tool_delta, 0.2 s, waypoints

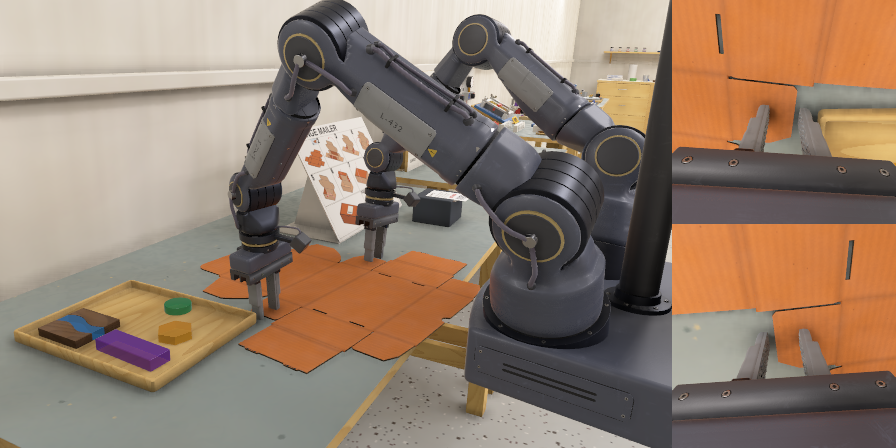R 97 447 1241, -6 100 -8, -58 -10 -81, 32. L -116 447 949, 6 100 8, -58 10 -81, 31. Base. Camera 462, 1 29 96, 100 -2 0

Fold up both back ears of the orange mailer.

R500507502500500500501 L501495502501500500501 B500500500
